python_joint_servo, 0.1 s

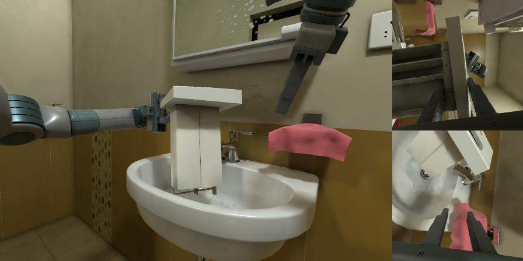R joints 94 28 -85 108 -115 68 -14, 691 10 337, 53 36 -76, 81 5 59, 42. L joints 46 43 -34 65 153 -89 10, 645 259 324, -9 -98 18, 10 17 98, 45. Torso joints 661. Camera 235 -76 299, 81 58 -9, 59 -81 4
right.servo_j([1.633, 0.487, -1.483, 1.894, -2.015, 1.189, -0.246])
right.gripper.move(0.042)
left.servo_j([0.811, 0.747, -0.601, 1.143, 2.677, -1.548, 0.173])
left.gripper.move(0.045)
torso.move(0.661)

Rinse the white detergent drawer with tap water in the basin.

right.servo_j([1.633, 0.488, -1.483, 1.894, -2.016, 1.190, -0.245])
left.servo_j([0.802, 0.752, -0.587, 1.171, 2.647, -1.529, 0.182])
left.gripper.move(0.036)
